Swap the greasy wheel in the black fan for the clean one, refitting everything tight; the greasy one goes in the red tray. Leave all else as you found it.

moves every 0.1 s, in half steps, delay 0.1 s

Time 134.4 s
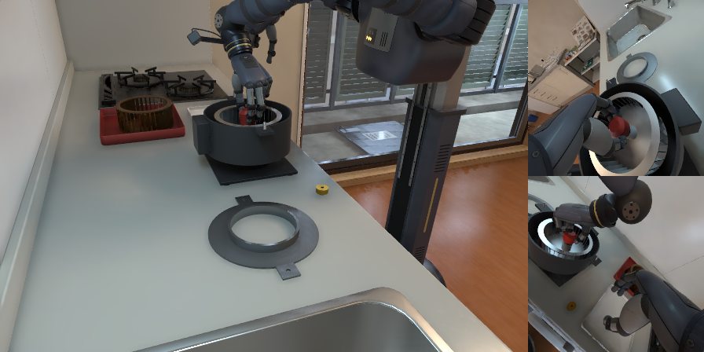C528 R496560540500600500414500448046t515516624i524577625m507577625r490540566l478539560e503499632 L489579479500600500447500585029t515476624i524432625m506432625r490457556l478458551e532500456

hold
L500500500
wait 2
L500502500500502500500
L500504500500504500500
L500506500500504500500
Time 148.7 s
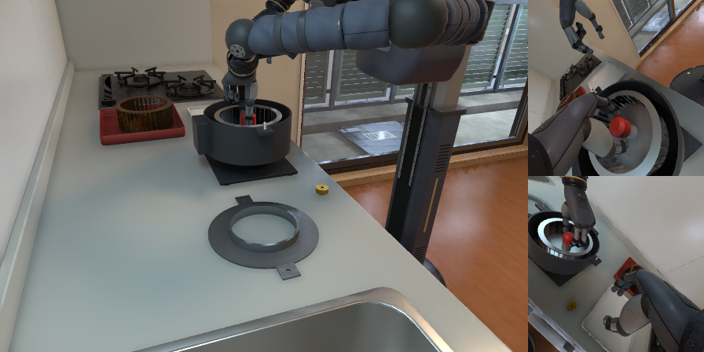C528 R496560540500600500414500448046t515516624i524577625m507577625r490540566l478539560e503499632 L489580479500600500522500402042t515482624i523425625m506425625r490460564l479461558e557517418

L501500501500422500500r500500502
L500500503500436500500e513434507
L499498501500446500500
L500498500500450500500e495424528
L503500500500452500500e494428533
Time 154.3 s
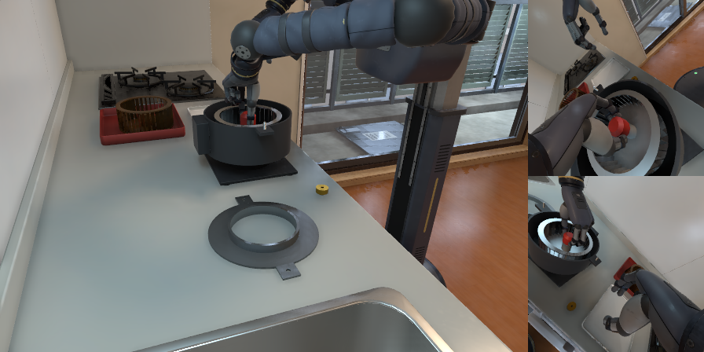C528 R496560540500600500414500449046t515516624i524577625m507577625r490540566l478539560e503498632 L490581478500600500511500401030t516475624i524431625m506431625r490457556l478458551e559516417

L499498501501614499500
L499498501499614499500e425508580
L500498503499614499500
L501496501499614499500e437496584
L501496501499614499500
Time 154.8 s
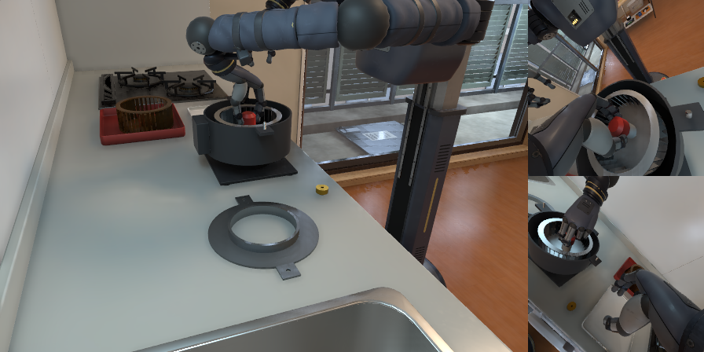C528 R496560540500600500414500448046t515516624i524577625m507577625r490540566l478539560e503499632 L489581479499600501415500448030t516475624i524431625m506431625r490457556l478458551e537521439

L501496501497600500500
L501496501496578499500t499479494i498512497m500511497e479486543
L501496501497550497500
hold
L501496501499506499500
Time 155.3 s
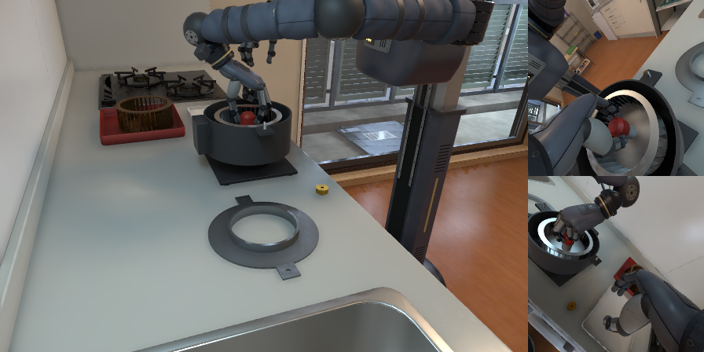C528 R496560540500600500414500448046t515516624i524577625m507577625r490540566l478539560e503499632 L489581479500600501400500504030t516475624i524431625m506431625r490457556l478458551e532519448

hold
hold
L501496501497498500500t499490498i499505499m500505499
L501496501497494500500t500501500i500499500m500499500
L501498501500482500500t500501500i500498500m500498500
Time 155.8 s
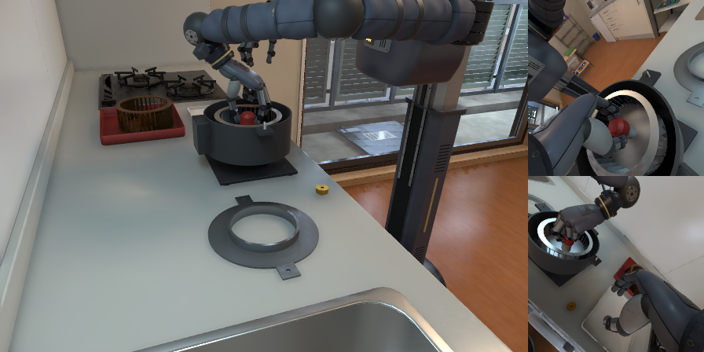C528 R496560540500600500414500448046t515516624i524577625m507577625r490540566l478539560e503499632 L489581479500600500400500503032t516477624i524430626m506430626r490457556l478458551e532519449

L501498501500466500500t500502500i500497500m500497500
L501500499500440500500t500503500i500497500m500497500
L500500497500412500500t500504500i500497500m500496500r500501502l500501502e525508453
L500500497500394500500r500501504l500501503
L501500499500388500500m500499500r500503505l501503504e553500423
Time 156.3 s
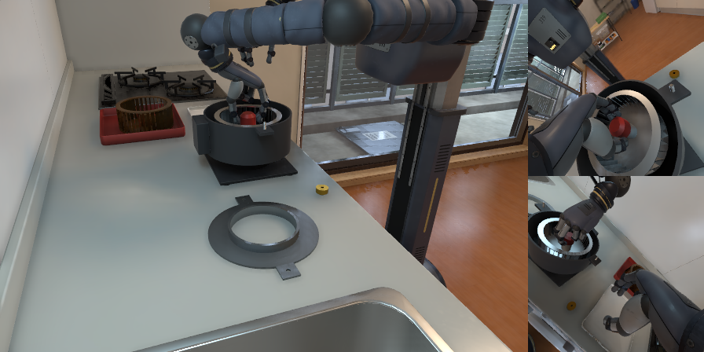C528 R496560540500600500414500449046t515516624i524577625m507577625r490540566l478539560e503499632 L489580479500600499412499453041t516481624i524426626m506425626r490458557l478459552e535521443

L503502500501388501500r500501506l501501505
L501500499501388501500e574492419
L501500499501388501500r500499503l500500503
L501498499501388501500r500500502e576472437
L501498501501396501500r500500502l500500502
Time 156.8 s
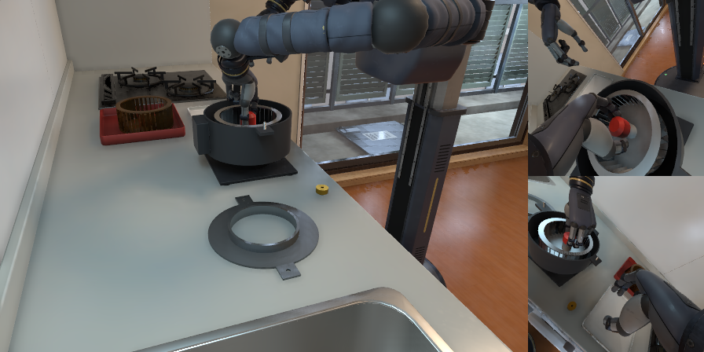C528 R496560540500600500414500448046t515516624i524577625m507577625r490540566l478539560e503499632 L489580479500600499495499400042t515482624i524425626m506425626r490459564l478461558e552520423

L501500501501408501500
L501500501501416501500r500500501e541444483
L500500500500430500500
L501498501500444500500e506432514
L501500501500450500500
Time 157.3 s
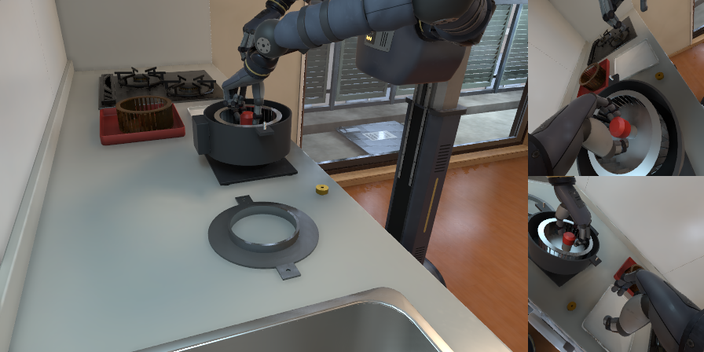C528 R496560540500600500414500449046t515516624i524577625m507577625r490540566l478539560e503499632 L489580479500600500569499427042t516482624i524425626m506425626r490460566l478461560e564504416

L500500500500452500500e494424533
L500500500500452500500e492438531
L501498501500452500500e496478513
L501500501500450500500e500518492
L499500499500448500500e498542482
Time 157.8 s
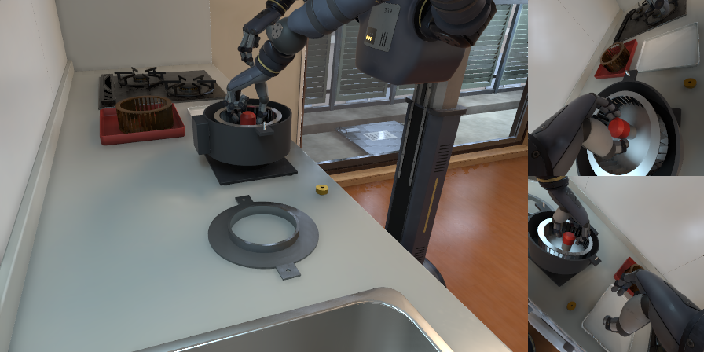C528 R496560540500600500414500448046t515516624i524577625m507577625r490540566l478539560e503499632 L490580479501600499593499463042t516482624i524425626m506425626r490460566l478461560e563494421

L497500497501446501500e492550485
L499500499500428500500e477554495
L500500500500406500500
L499498501500392500500
L497498503499388501500e421500569
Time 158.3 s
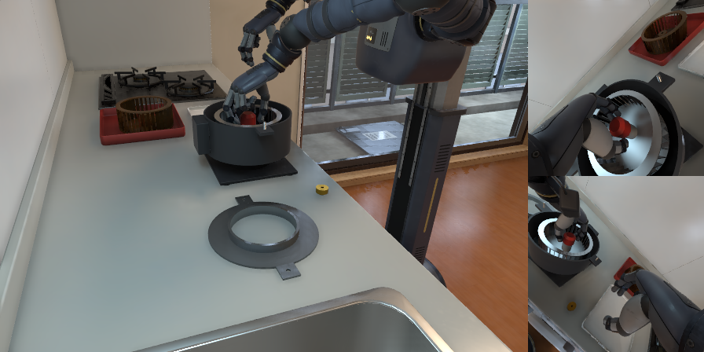C528 R496560540500600500414500448046t515516624i524577625m507577625r490540566l478539560e503498632 L490580478500600501594500535042t516482624i524425626m506425626r490460566l478461560e555504423

L500500503499388499500
L501502501499388499500e429500578
L501502501499388499500e437500578
L501500501499388499500
L501500501500388497500e457504569
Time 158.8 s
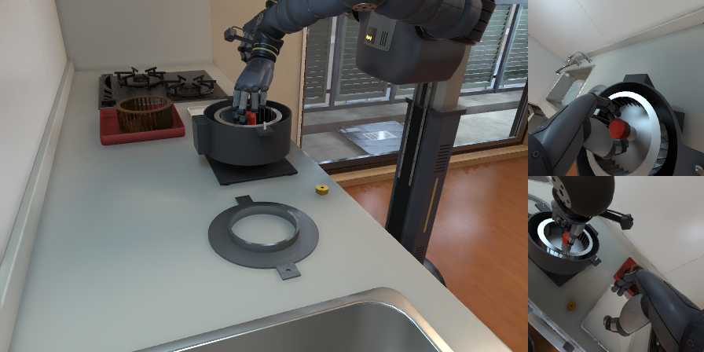C528 R496560540500600500414500449046t515516624i524577625m507577625r490540566l478539560e503498632 L489580479499600500529500596042t516482624i524425626m506425626r490460566l478461560e540505438

L500500500501390499500e466502559
L500498500500406500500
L501500501500430500500e484502532
L501500499500460500500
L500498500500484500500
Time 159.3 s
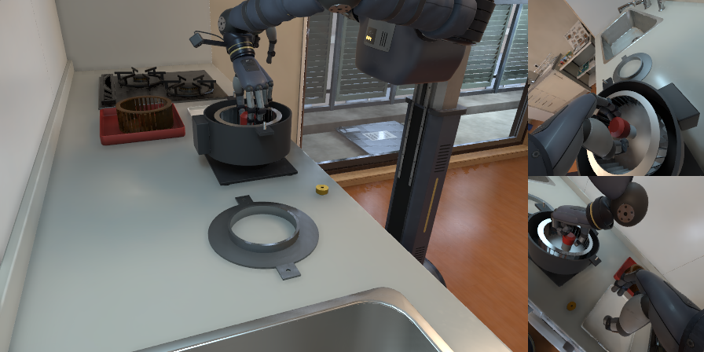C528 R496560540500600500414500448046t515516624i524577625m507577625r490540566l478539560e503499632 L489580479500600500449500586042t516482624i524425626m506425626r490460566l478461560e532507451

hold
hold
L499502499500502500500t499497500i500503500m500503500
L500502500500504500500t499495500i500506500m500506500
L500500500500506500500
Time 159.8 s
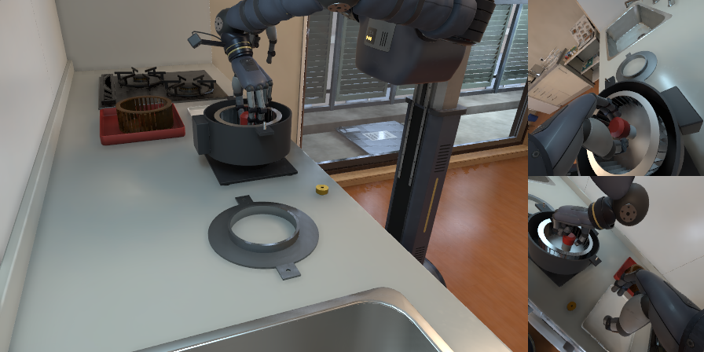C528 R496560540500600500414500448046t515516624i524577625m507577625r490540566l478539560e503499632 L489580479500600500447500585039t515481624i524427626m506426626r490460566l478461560e532507452

L500498500500508500500t500496500i500505500m500505500
L500498500500518500500i499503499m500503499
L500500500500536500500t501488497i499507498m500506497r500500498l501500498e507480496
L500500500500568500500t502479494i498511497m500510496r500500497
L500498500500596500500t502476493i499512497m500511496r500500497l501500497
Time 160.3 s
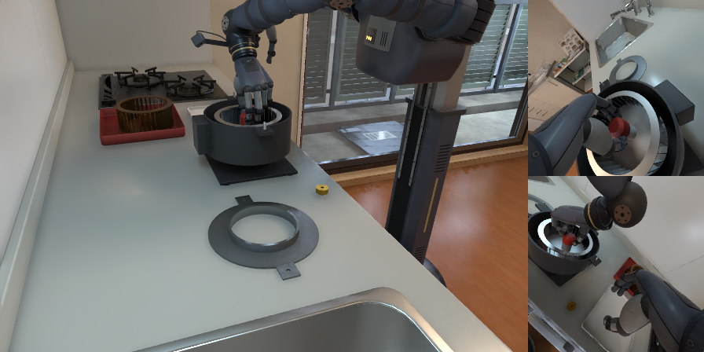C528 R496560540500600500414500448046t515516624i524577625m507577625r490540566l478539560e503499632 L489581479500600500466500594031t515477624i524431625m506431625r490460565l479461559e533505452

L500498500499608501500i499513497m500512496r500500497e534468455
L499498499501612501500r500500497l501500498
L499496499500612500500t502477493i498512497r500500497l500500498e552472436
L499498499500612500500r500500497l500500498
L500498500499612501500e567490426
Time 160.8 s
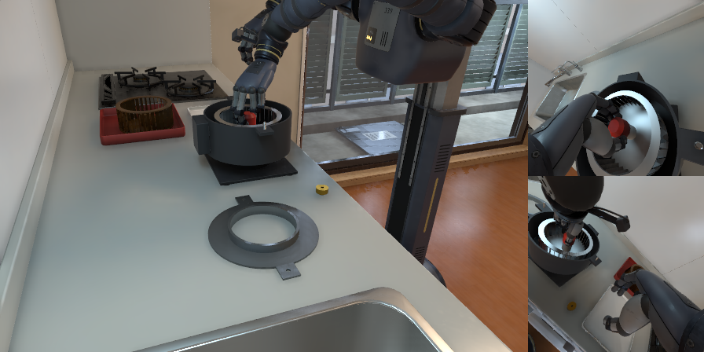C528 R496560540500600500414500448046t515516624i524577625m507577625r490540566l478539560e503499632 L490581479501600500561499579030t515476624i524432625m506432625r490460560l479460555e542497439

L500498500500612500500t501476493r500499497l500499498
L500498500500610500500e570498437
L500498500501606501500
L500498500501588501500t501478494i498511497m499510496r499499499l500499498
L500498500501566501500e524480492
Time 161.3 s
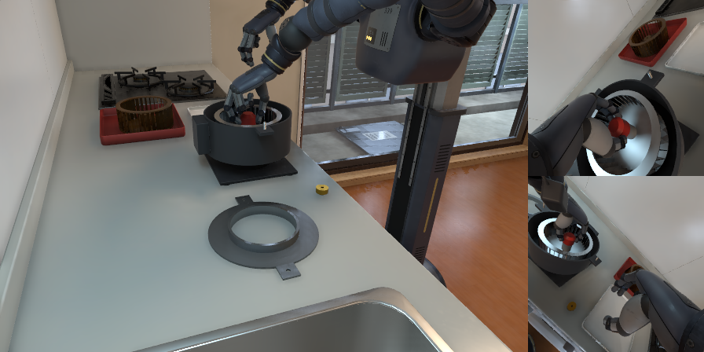C528 R496560540500600500414500448046t515516624i524577625m507577625r490540566l478539560e503499632 L490581479501600500600499492029t515476624i524432625m506431625r490459557l479459552e560497422

L500498500500552500500t500479494r500499499
L500498500500550500500i499511497m500510497r500499499
L500498500500550500500e508516488
L499496499500550500500t501478494r500499499e512554470
L499498499501550501500e512576464
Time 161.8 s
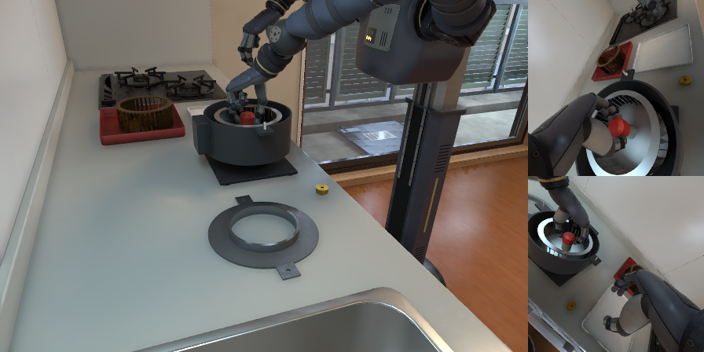C528 R496560540500600500414500448046t515516624i524577625m507577625r490540566l478539560e503499632 L490581479501600499584499446029t515476624i524432625m506431625r490458556l478459551e563494421

L500498500501550501500e505584472
L499496501500554500500t500480494e502588477
L499496501500570500500e486600492
L500498500500586500500t500481495i499510498m500509497e469590509
L500498500501600501500
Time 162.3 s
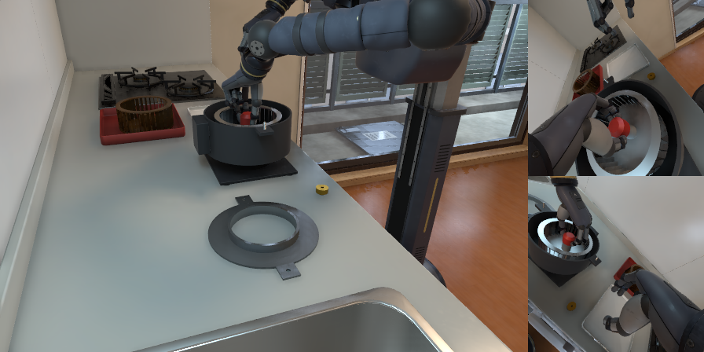C528 R496560540500600500414500449046t515516624i524577625m507577625r490540566l478539560e503498632 L490581479501600500544499410030t515476624i524432625m506432625r490457556l478459551e564517414

L500498500501608501500
L500498500500612500500e421514563
L499498501499614501500t499483495i498510497
L500498503499614501500t500484496m500509497e420490582
L501498501497614500500i498509497
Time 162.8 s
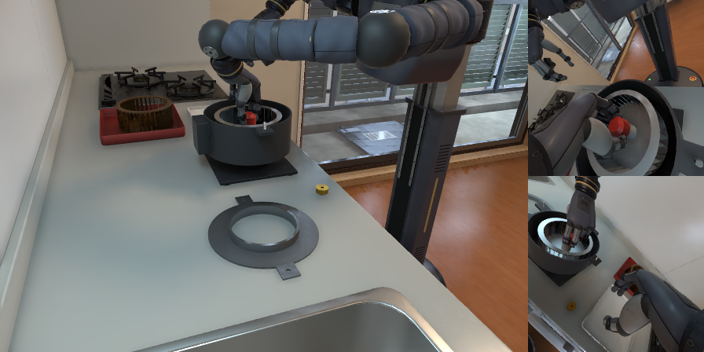C528 R496560540500600500414500448046t515516624i524577625m507577625r490540566l478539560e503498632 L489581479499600501441500419030t515476624i524432625m506431626r490457556l478459551e543526431

L500498500497614500500t500481495i498510497m500510496e436484583
L500498500497614500500t500478494i498512497m500511496e450472576
L500496500497598500500t500477494e465466560
L500496500496576499500
L500496500496546499500
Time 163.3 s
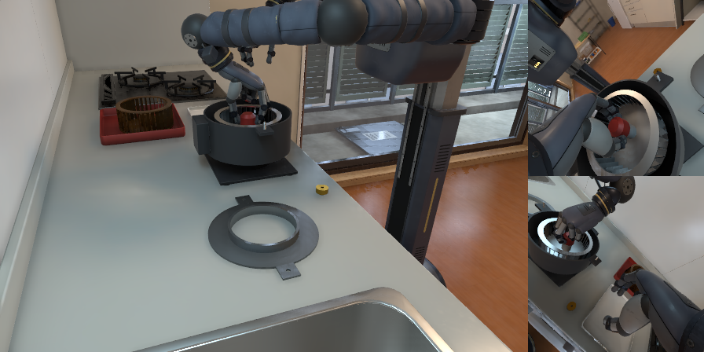C528 R496560540500600500414500448046t515516624i524577625m507577625r490540566l478539560e503498632 L489581479500600501400500491029t515476624i524431625m506431626r490457556l478459551e533521445

Lt500479494
Lt500481495i499511497m500510496
Lt500482495i499510497
Lt500483495m500509496
Lt500483496
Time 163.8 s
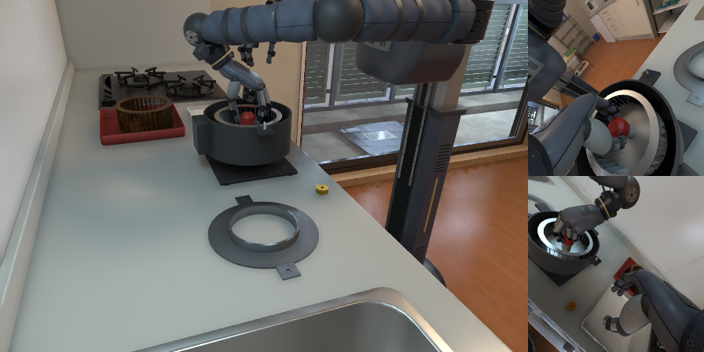C528 R496560540500600500414500448046t515516624i524577625m507577625r490540566l478539560e503499632 L489581479500600500400500505029t514476624i524431625m506431626r490457556l478459551e532521448

Lt501482495
L501494501t501479494i498512497m500511496
Lt501478494m500512496
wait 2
L501494501500498500500t501485496i499508498m500508497
L501494501500490500500t500497499i500502499m500502499
L501494501500476500500t500501500i500499500m500499500
L501494501500456500500t500502500i500498500m500498500e507502484
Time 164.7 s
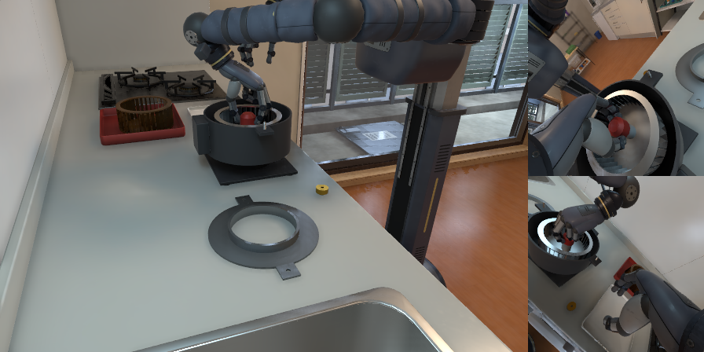C528 R496560540500600500414500448046t515516624i524577625m507577625r490540566l478539560e503499632 L489581479500600500400500499032t514477624i525430625m506430626r490457556l478459551e532521448

L501496499500428500500t500503500i499497500m500497500
L500500497500402500500t501504500i499495500m500495500r500501501l500500501e532504445
L500502497503392500500r500502504l500501503
L501502499501390501500i500498500l501503504e559500420
L503500500500388500500t501500500r500501506l501502505
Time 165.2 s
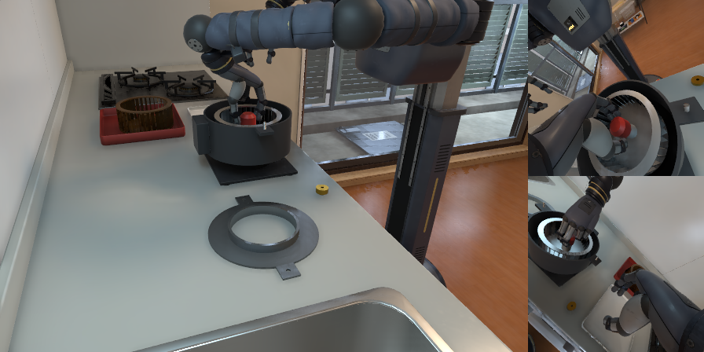C528 R496560540500600500414500449046t515516624i524577625m507577625r490540566l478539560e503499632 L489580479500600499436499423042t514482624i524424626m506424626r490459559l478460554e542522433

L503500500500388500500r500501505e578494420
L503502500501388501500r500501504l500500503e579484428
L501500499501390501500r500500502
L500500500501398501500r500500502l500500502
L501500501501406501500e550448473
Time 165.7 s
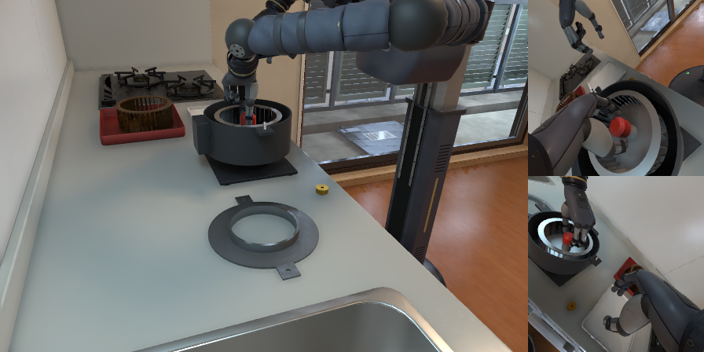C528 R496560540500600500414500448046t515516624i524577625m507577625r490540566l478539560e503499632 L489580478501600499522499402042t515481624i524425626m506424626r490460564l478461558e557518418

L501500501501418501500e532428492
L501500501501434501500
L501500501500444500500
L500500500500448500500
L500500500500448500500e494450521
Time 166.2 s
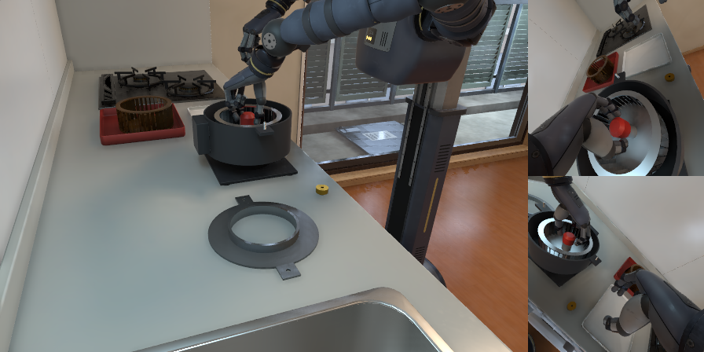C528 R496560540500600500414500448046t515516624i524577625m507577625r490540566l478539560e503499632 L490580478500600500577500436042t515481624i524425626m506424626r490460566l478461559e565503416

L501500501500446500500e496486507
L500500503500442500500e496526493
L500500500500440500500e495544487
L499498499500434500500e486556492
L499498499500414500500e465552508
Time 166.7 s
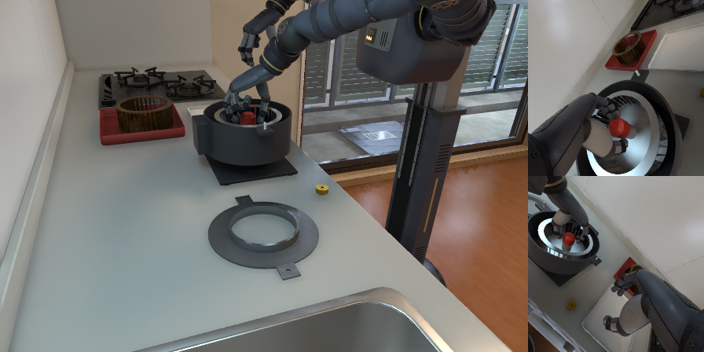C528 R496560540500600500414500448046t515516624i524577625m507577625r490540566l478539560e503499632 L490580479500600500598499482042t515481624i524425626m506424626r490460566l478461559e564502417

L497500500500396500500
L497500503499388501500e422504559
L499500501499388501500
L501500501499388499500e425490580
L501502501500388497500
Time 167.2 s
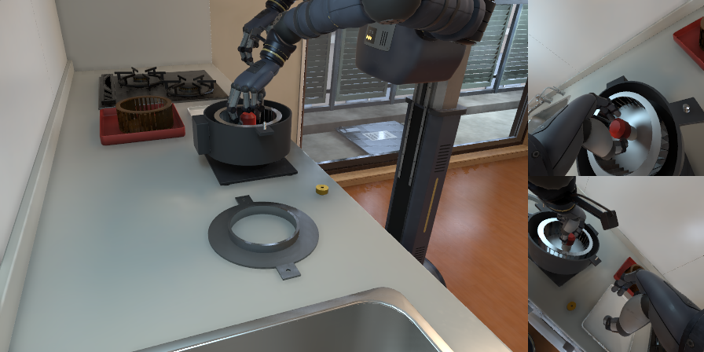C528 R496560540500600500414500449046t515516624i524577625m507577625r490540566l478539560e503498632 L489580479499600501572500569042t515481624i524425626m506424626r490460566l478461559e549509427

L500500500499388499500e440502578
L501502501500388497500e450484579
L500498500499388499500e461478573
L500498500499396499500e472492556
L501500501500418500500e480496542
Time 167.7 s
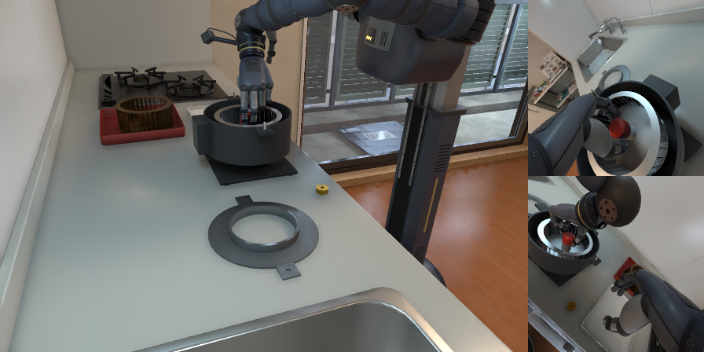C528 R496560540500600500414500448046t515516624i524577625m507577625r490540566l478539560e503498632 L490580479500600500478500598042t515481624i524425626m506424626r490460566l478461559e535506446

L500500500500444500500
L500498500500474500500
hold
L500500500500500500500
hold
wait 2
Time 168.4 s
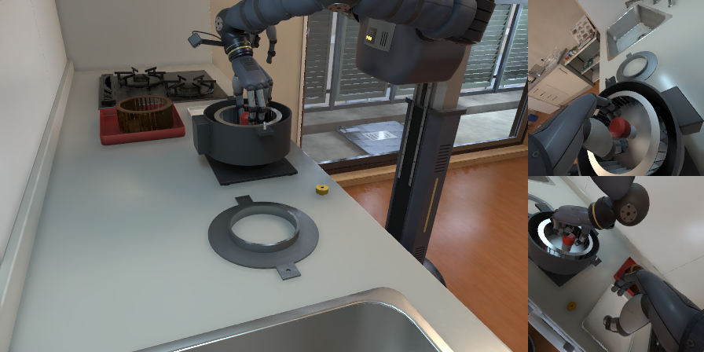C528 R496560540500600500414500448046t515516624i524577625m507577625r490540566l478539560e503499632 L490580479500600500447500585042t515481624i524425626m506424626r490460566l478461559e532507452

hold
L501502499
hold
L499502499
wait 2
Lt500498501i500503500m501504500
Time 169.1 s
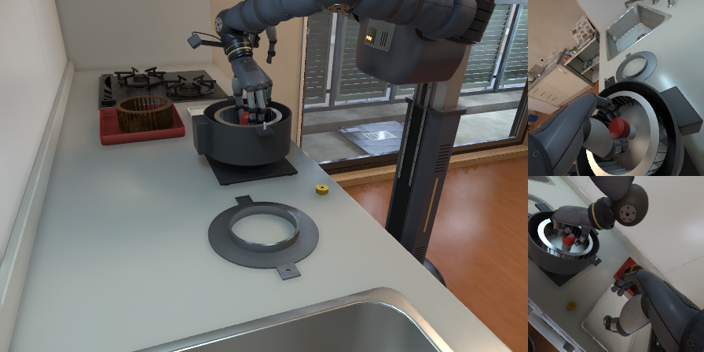C528 R496560540500600500414500448046t515516624i524577625m507577625r490540566l478539560e503499632 L489581479500600500447500585042t515481624i524425626m506424626r490460566l478461559e532507452

L501500501500502500500t500496501i500506500m501506500
L501500501500504500500t500495500i500506500m500506499
L500500500500508500500t500494500i500505500m500505500
L500500500500520500500t500494499m500503499
L500500500500536500500t501485496i499506498m500507497r500499498l501499498
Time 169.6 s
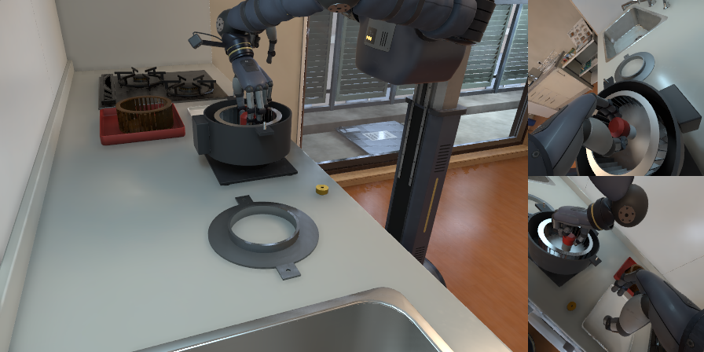C528 R496560540500600500414500448046t515516624i524577625m507577625r490540566l478539560e503499632 L489581479500600500451500587033t515478625i524430626m506430626r490460566l478461559e532507452

L500500500501566501500t502477493i498511497m499511496r500500497e515476481
L500498500501594501500t502477493m499511496l501500497
L501498499500606500500t502476493i499512497m500513496r500500497l500500498e534464458
L500498497500608500500i499513497r500500497l500500498
L499498499500608500500t501476493m500512496r500500497l500500498e548474441
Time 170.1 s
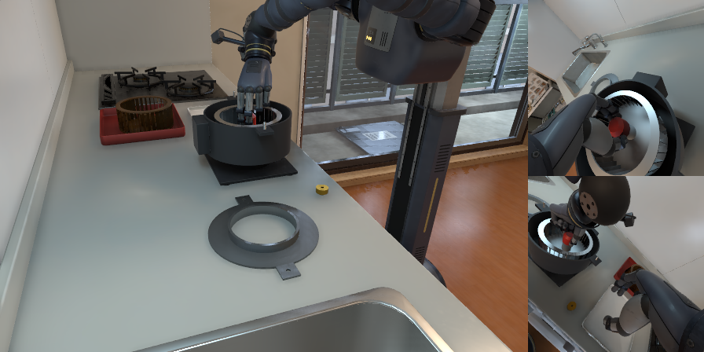C528 R496560540500600500414500448046t515516624i524577625m507577625r490540566l478539560e503499632 L490581479500600500523500597030t516476624i524431625m506431625r490460562l479460556e537501446

L499498499500610500500r500500497l500499498
L500498500500610500500t501477493i499511497m500510496l500499498e563488430
L500498500501608501500t501478494i499510497m500510497r500499497l500499498
L500498500501608501500t500480494i499509497m500509497l500499498e573502431
L500498500500606500500t500480495i498509498
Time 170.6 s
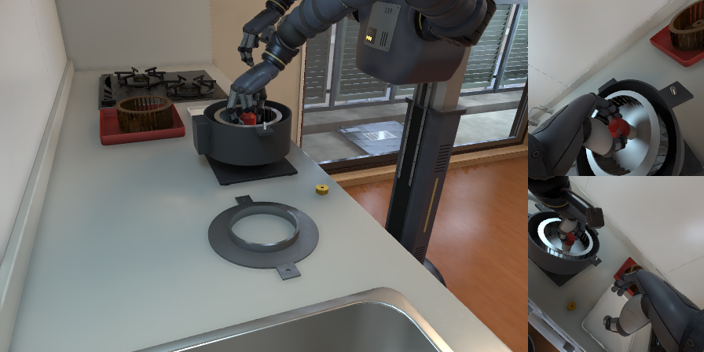C528 R496560540500600500414500448046t515516624i524577625m507577625r490540566l478539560e503499632 L490581479500600500597500524030t515476624i524431625m506431625r491459557l478459552e556497425

L500498500500590500500r499499499l500499499
L500498500501572499500t501478494i498511498m500510497e529484486
L500500500501562499500i499511497r499498499e514466505
L499498499500558500500t501480494e507478504
L499498499500552500500t501481495e508518486
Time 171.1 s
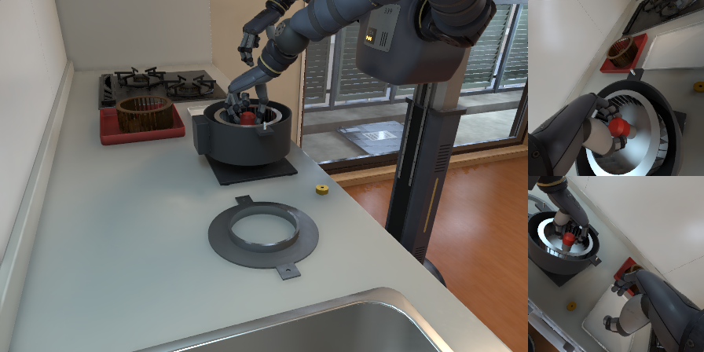C528 R496560540500600500414500449046t515516624i524577625m507577625r490540566l478539560e503498632 L490581479500600499590499457030t515476624i524431625m506431625r490457556l478458551e563493421

L499498499501550501500i498510498e512556470
L499498499501550501500m500509497e509580467
L500498500500554500500t500480495e503588473
L500498500499566499500e494598483
L500498500500578500500t499481495i499509497m500508497e486600495
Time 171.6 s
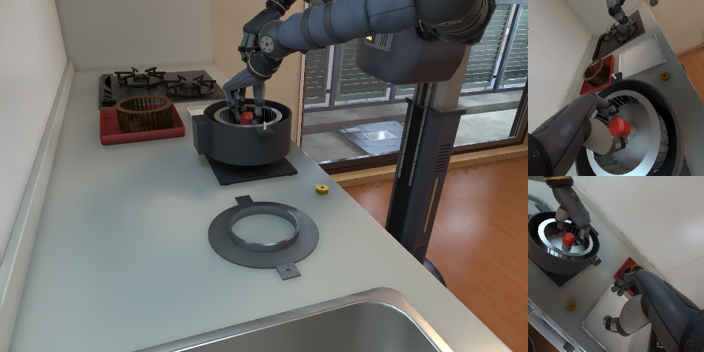C528 R496560540500600500414500448046t515516624i524577625m507577625r490540566l478539560e503498632 L490581479500600500564500423030t516476624i524431626m506431625r490457556l478458551e565508415

L500498500501578501500t499482495
L500498500500570500500t499483496i499508498
L500498500500552500500t500480495i499510498m500509497
L499498501500526500500t500477493i498512497m500511496
hold
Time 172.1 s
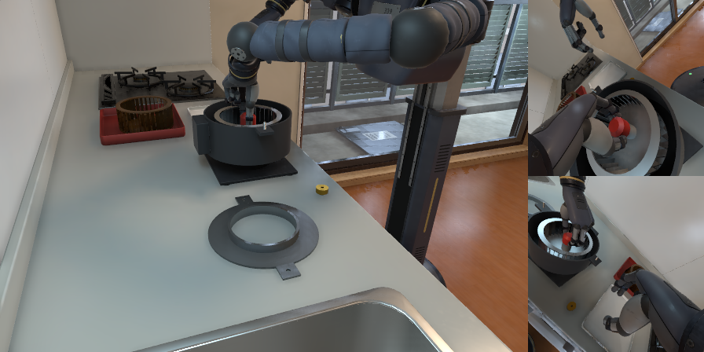C528 R496560540500600500414500449046t515516624i524577625m507577625r490540566l478539560e503499632 L490581479500600501512501401030t515476624i524431625m506431625r490457556l478458551e559524417

Lt500478494
Li499511497
hold
L500496500499504501500t500476493i499512497m500511496
L500498500499532501500t502468488i498516495m500515494
L500498500499564499500t502467488i497517495m500516494
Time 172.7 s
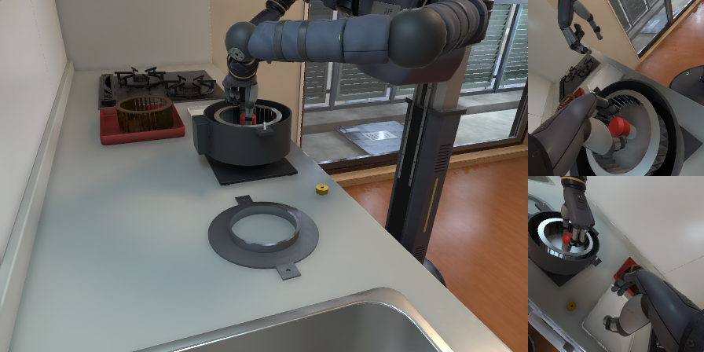C528 R496560540500600500414500448046t515516624i524577625m507577625r490540566l478539560e503499632 L490581479500600500510501401030t515476624i524431625m506431625r490457556l478458551e558524418

L499498501499582499500
L499498501500584500500e442502555
L500496500500572500500
L503496500499556499500
L503498500497534500500
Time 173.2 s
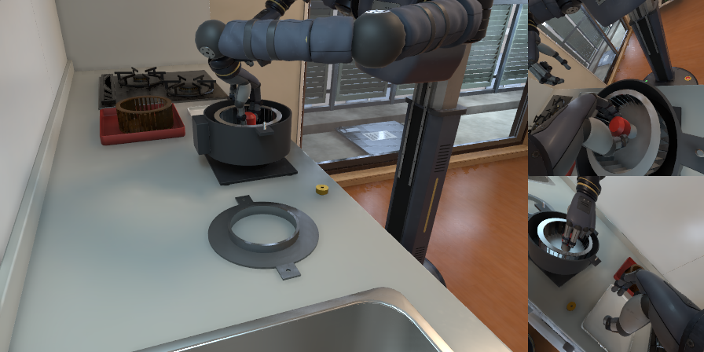C528 R496560540500600500414500449046t515516624i524577625m507577625r490540566l478539560e503498632 L489581479500600501448501414029t518475624i523430625m506432625r490457556l478458551e545527429

Lt496467487
hold
L503496497500502500500
hold
Lt495467487
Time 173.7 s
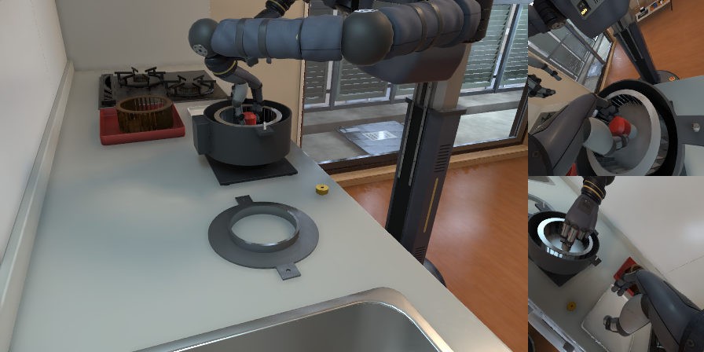C528 R496560540500600500414500448046t515516624i524577625m507577625r490540566l478539560e503498632 L489581479500600501436501423029t519476624i523430626m506432625r490457556l478458551e542527433

L501498499499506501500
L501498499499536501500
L501498499499570501500t494467487e462490549
L500496500500574500500
L499494504499560499500t492469488i499516495
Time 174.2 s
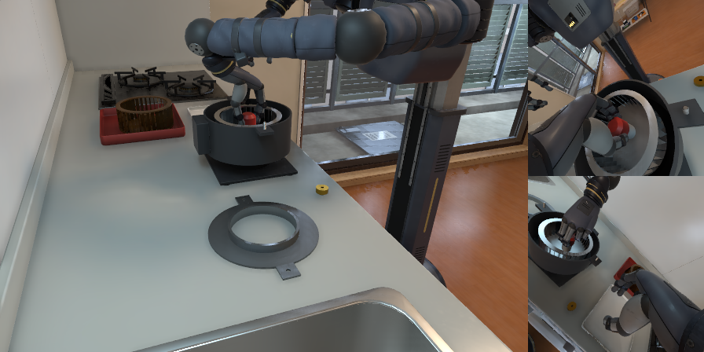C528 R496560540500600500414500448046t515516624i524577625m507577625r490540566l478539560e503498632 L490581478500600500419500441027t519474624i523432625m506431625r490457556l478458551e538527437

L499494504499536499500
Lt488470488m500516493
hold
L500494503t486471488
Lt491476492i499512496m501513495
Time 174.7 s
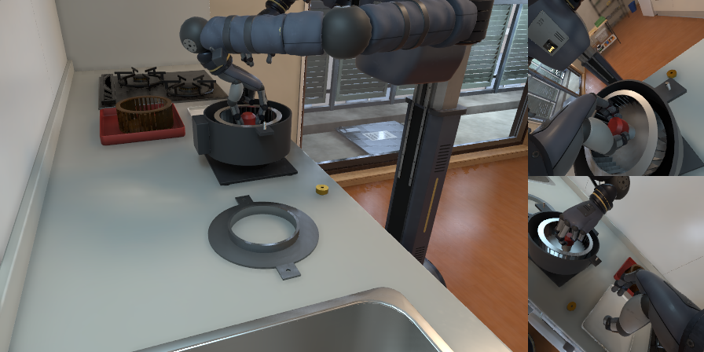C528 R496560540500600500414500448046t515516624i524577625m507577625r490540566l478539560e503499632 L490582478501600500407501464026t522473624i524432625m505432625r490457556l478458551e535526443

Lt495491498i500505499m501505499
L500494503500502503500t500501500i500499500m500499500
Lt499502500i499498500m500498500
L501494501t499502500i499497500m500497500
Re500500500 L501480501t499503500i500497500m500497500e497478503
